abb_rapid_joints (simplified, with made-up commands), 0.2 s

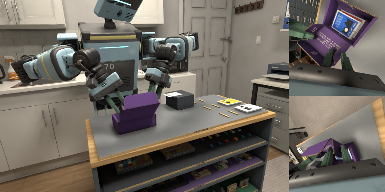R joints 96 33 -73 86 87 -70 63, 585 -94 134, 17 45 -88, -18 -86 -48, 26. L joints 113 27 -100 87 96 -53 75, 580 34 135, 21 -45 -87, -22 85 -49, 27. Torso joints 455. Base. Camera 1167 -229 343, -89 35 -28, 38 92 -5
T_ROB_R: MoveAbsJ [96.1,32.6,-73.4,86.2,86.6,-70.4,62.8], v10, fine, tool0;
T_ROB_R: g_MoveTo 25.9;
T_ROB_L: MoveAbsJ [113.5,26.7,-99.6,87.0,96.2,-52.6,74.6], v10, fine, tool0;
T_ROB_L: g_MoveTo 26.7;
Set_torso [455.1];
Set_base [0.0,0.0,0.0];

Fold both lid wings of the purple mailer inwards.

T_ROB_R: MoveAbsJ [95.3,33.8,-72.9,87.4,86.4,-69.2,52.1], v30, fine, tool0;
T_ROB_R: g_MoveTo 25.6;
T_ROB_L: MoveAbsJ [112.9,27.8,-99.0,88.5,94.4,-51.9,64.9], v30, fine, tool0;
T_ROB_L: g_MoveTo 26.2;
Set_base [0.1,0.1,0.0];
